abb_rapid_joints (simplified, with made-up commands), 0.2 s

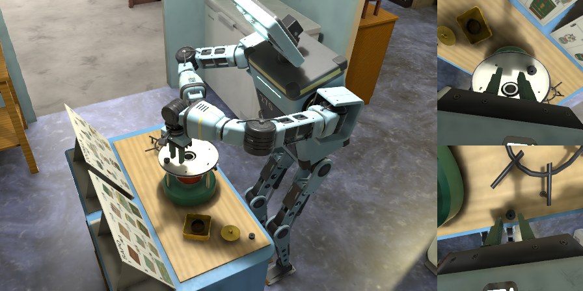R joints 92 47 -99 124 69 -80 80, 358 -182 57, 1 0 -100, 0 -100 0, 33. L joints 118 13 -98 73 -79 87 -98, 547 49 240, 1 1 -100, 39 -92 0, 33. Torso joints 473. Base. Camera 937 1118 1247, -36 -68 -64, -89 45 2
T_ROB_R: MoveAbsJ [91.6,46.7,-98.5,124.0,69.1,-79.5,80.0], v10, fine, tool0;
T_ROB_R: g_MoveTo 32.6;
T_ROB_L: MoveAbsJ [117.7,13.0,-98.0,73.5,-79.5,87.5,-97.5], v10, fine, tool0;
T_ROB_L: g_MoveTo 33.2;
Set_torso [472.7];
Set_base [0.0,0.0,0.0];

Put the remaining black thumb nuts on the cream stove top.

T_ROB_L: MoveAbsJ [118.0,22.7,-98.0,86.0,-80.2,86.9,-98.0], v300, fine, tool0;
